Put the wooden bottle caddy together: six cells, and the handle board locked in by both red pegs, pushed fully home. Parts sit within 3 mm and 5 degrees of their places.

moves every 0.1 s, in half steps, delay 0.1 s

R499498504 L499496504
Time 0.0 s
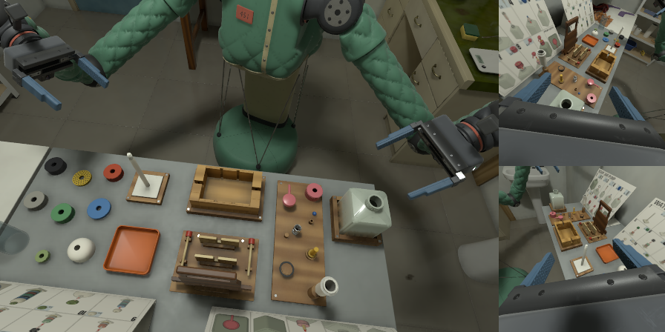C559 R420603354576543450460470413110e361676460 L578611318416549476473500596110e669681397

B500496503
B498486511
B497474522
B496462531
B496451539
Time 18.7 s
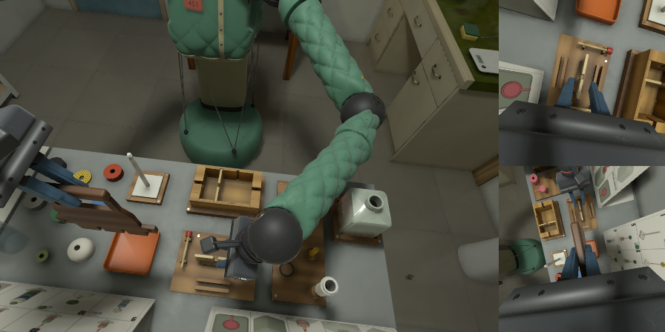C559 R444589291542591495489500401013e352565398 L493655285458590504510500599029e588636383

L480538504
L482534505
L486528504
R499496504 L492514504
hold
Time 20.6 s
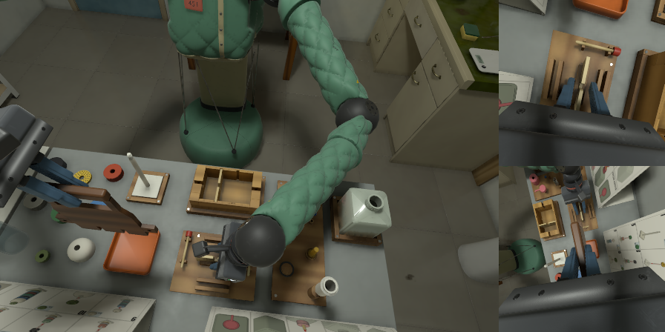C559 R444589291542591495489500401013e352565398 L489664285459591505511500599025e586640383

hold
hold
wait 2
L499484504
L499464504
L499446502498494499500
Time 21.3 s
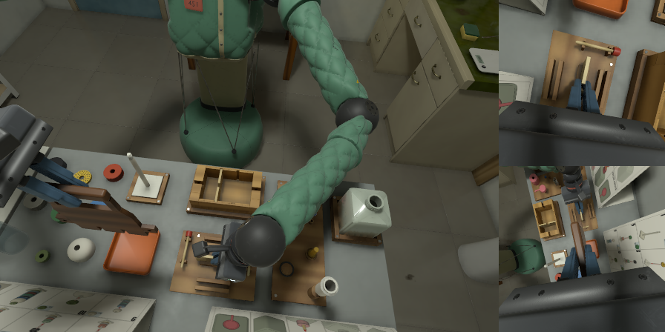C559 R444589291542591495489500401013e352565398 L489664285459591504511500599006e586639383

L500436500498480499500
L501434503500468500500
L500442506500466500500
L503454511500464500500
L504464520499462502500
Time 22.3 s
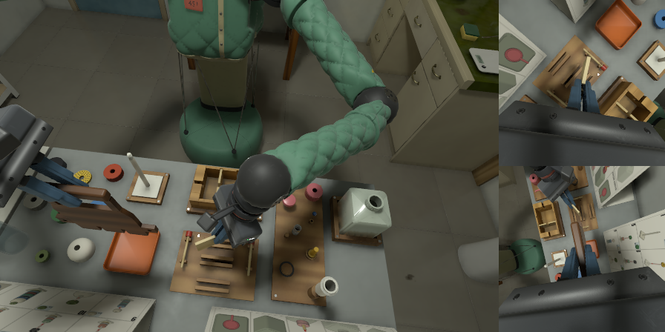C559 R444589291542591495489500401013e352565398 L491643294463591480454501589006e600633388

L511498547500464500500
L510498549500462500500
L510498549500462500500
L510498549500462500500
L510498549500464500500
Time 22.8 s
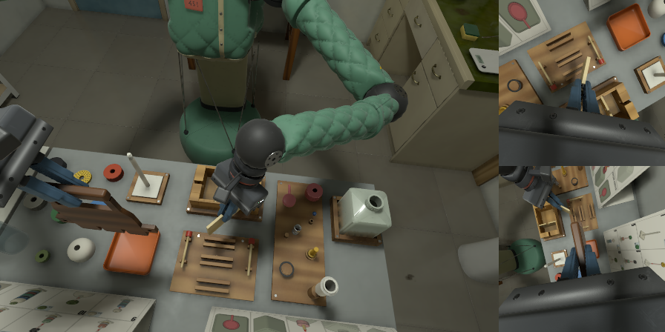C559 R444589291542591495489500401013e352565398 L494644307471591469426500568006e608634394

L512498550500462500500
L510498549502464501500
L510498549503462499500
L510498549501464498500
L511500552500464500500
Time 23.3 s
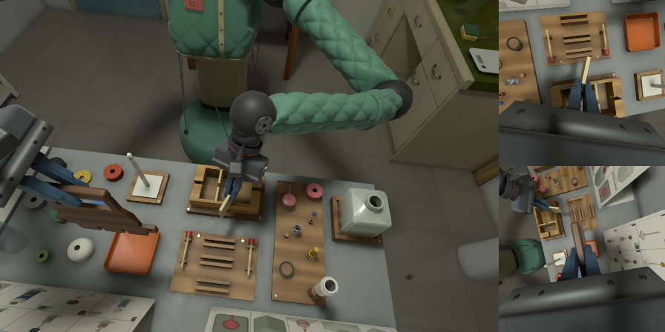C559 R444589291542591495489500401013e352566397 L497644319484591461408500538006e612634397

L512502550500464500500
L508506542500468500500
L505514531501478498500
L503514518501488498500
L500506508500494500500
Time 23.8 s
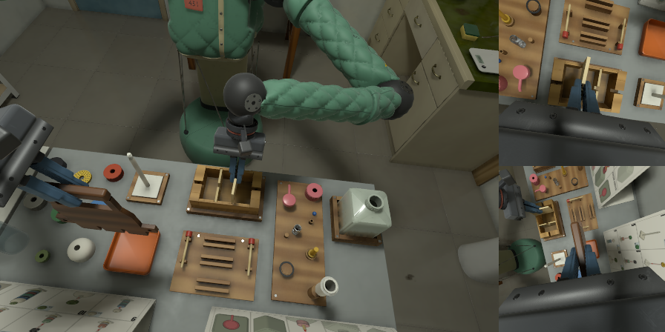C559 R444589291542591495489500401013e352566397 L500647330495591458401500512006e613636398

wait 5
L497498501
hold
hold
hold
L497500501
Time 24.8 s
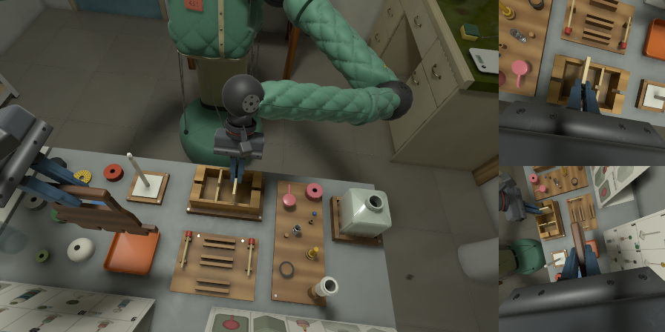C559 R444589291542591495489500401013e352566397 L500648330495591458401500511006e613637398

L497504503503500499500
L497510503
L497514501
L497518501
L499524502
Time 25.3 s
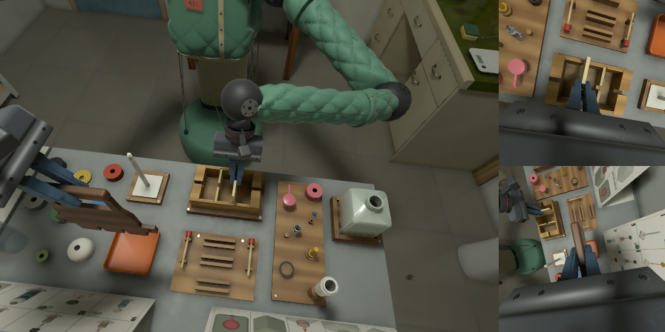C559 R444589291542591495489500401013e352566397 L500651330496591459401500511006e613638398

L499530502
L499534502
L499530504
L499528504
L499522502
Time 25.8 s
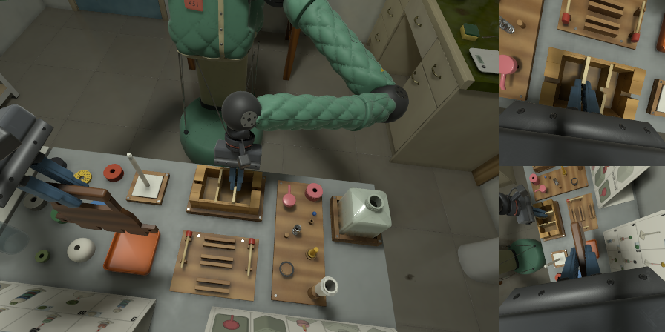C559 R444589291542591495489500401013e352566397 L500660330496591459401500511006e614642400

L499516502
hold
hold
L497500501
hold
L497500501500500500523
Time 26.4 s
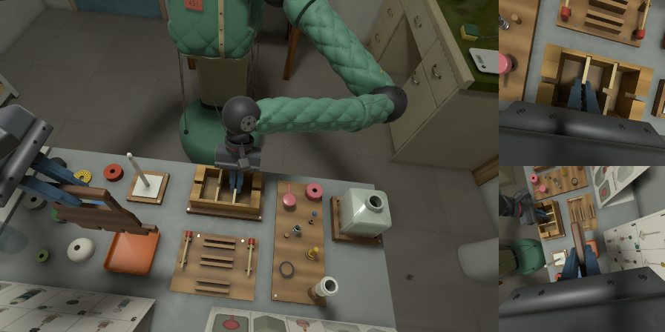C559 R444589291542591495489500401013e352566397 L500662330496591459401500511006e614644401

hold
hold
hold
L499492504
L501476511
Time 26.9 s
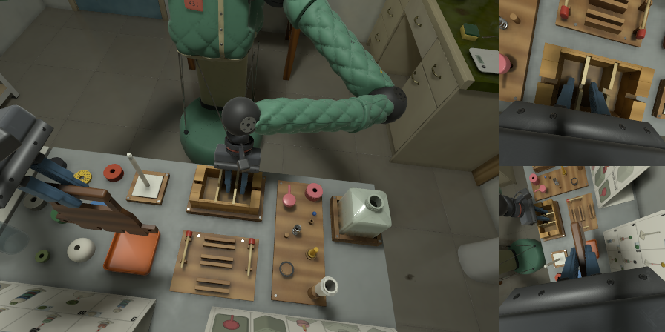C559 R444589291542591495489500401013e352566397 L500663330496591459401500511029e614644401

L503456518
L513436512499500502500
R502496507 L523426499501500504500
R519498519 L540430471503500505500
R539500535 L550446446504500508500
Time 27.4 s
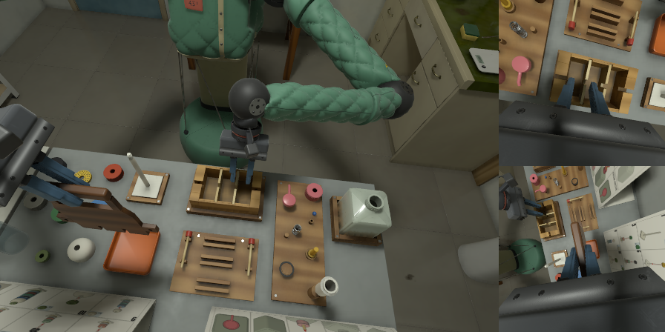C559 R445589292542591495489500401013e352566397 L504649331494591459401498511029e616639401

R562502550500502500500e511496497 L556452434503500509500
R579504564e516492495 L557452432503502509500
R586504573500502500500e519494491 L555454435503502509500
R586504573500504500500e522496490 L554452435503500509500
R585504572e526494489 L551454436501500509500
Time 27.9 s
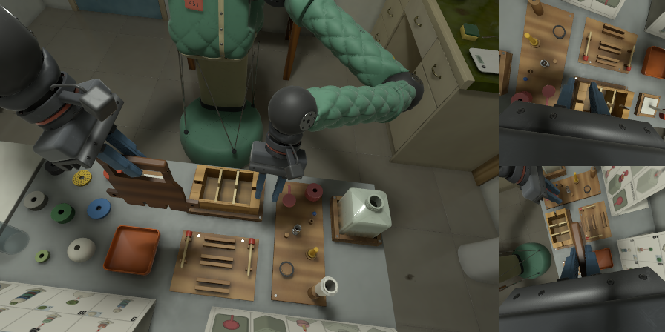C559 R464591307541591494487500401013e352562398 L519637313486592463401489511029e621633403

R586506573501502498500e531494487 L550456438501500509500
R585508570501502498500e536496484 L540466452502500507500
R584516568500502500500e538496485 L526476468501500504500
R572532560 L511486485
R557548551
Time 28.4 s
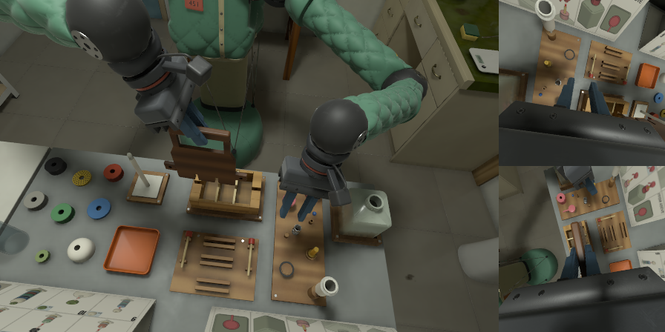C559 R488596324541591493485500401013e358558398 L530629300480591465402483511029e621629402

R541566538501498498500
R523572522501496498500 L497496503
R510568514
R502550507500496500500
R498526506
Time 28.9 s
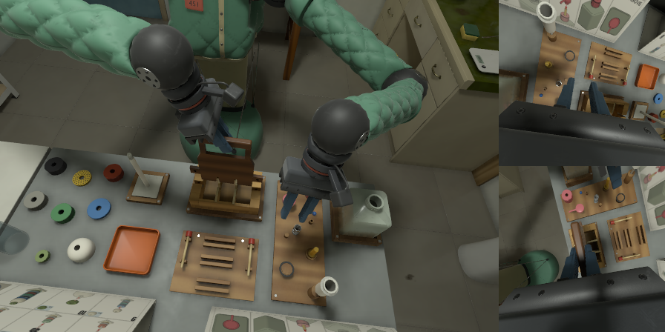C559 R496613331542591495487500401013e361564394 L530629299480591465402483511029e620629402

hold
hold
hold
R498498499
R499500497500498500500e513508491
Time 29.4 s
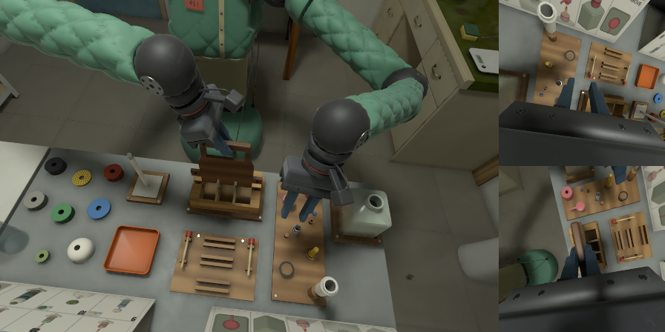C559 R496616331542591495488500401013e361566393 L530629300480591465402483511029e621629402

R500508500
R499512502
R499520504
R497520503
R497520503
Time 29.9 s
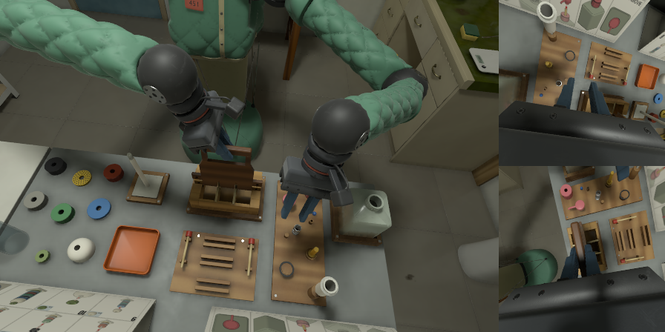C559 R496620331542591495489500401013e361566393 L530629299480591465402483511029e621629402

R497514501
R497510501
hold
R499498504
hold
